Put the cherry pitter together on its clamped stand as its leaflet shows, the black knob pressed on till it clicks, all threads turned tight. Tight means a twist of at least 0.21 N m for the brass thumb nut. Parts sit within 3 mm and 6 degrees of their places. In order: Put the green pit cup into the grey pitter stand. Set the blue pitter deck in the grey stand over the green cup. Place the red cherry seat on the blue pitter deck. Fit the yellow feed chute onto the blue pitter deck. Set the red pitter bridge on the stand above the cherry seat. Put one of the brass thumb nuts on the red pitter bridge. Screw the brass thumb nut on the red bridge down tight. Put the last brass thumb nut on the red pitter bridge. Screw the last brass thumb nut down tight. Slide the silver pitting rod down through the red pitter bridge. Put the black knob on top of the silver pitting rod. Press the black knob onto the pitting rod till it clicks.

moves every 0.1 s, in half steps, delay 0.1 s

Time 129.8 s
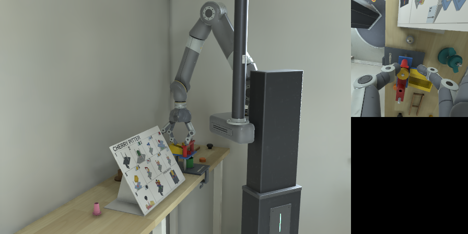C511 R512622700501600500405501530034t500471675i530625657m500528678r470625657e549464671

R532498512t500499501
R521504524t500497501m500489498
R523504528m500483497
R528504524m500479496
R518504517m500475495
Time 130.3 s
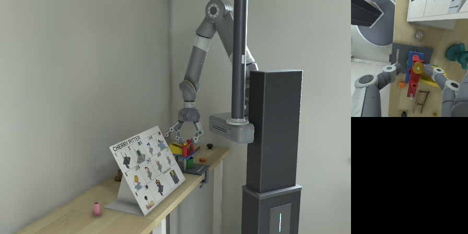C511 R518621703499600500404499529051t500470676i530625657m500545680r470625657e552463673

R465504519m500472494
R419502522m500473494e447524503
R433502507m500483496e457518493
R473500486m500503502
R484500472t500505499m500511504
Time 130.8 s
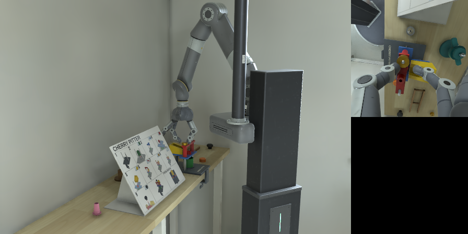C511 R509621709501600500405501530028t500463677i530625657m500515674r470625657e545466674

R479502469t500508499m500513504
R471504474t500509499
R476504478t500512498
R505504484t500513498
R537502489t500513498
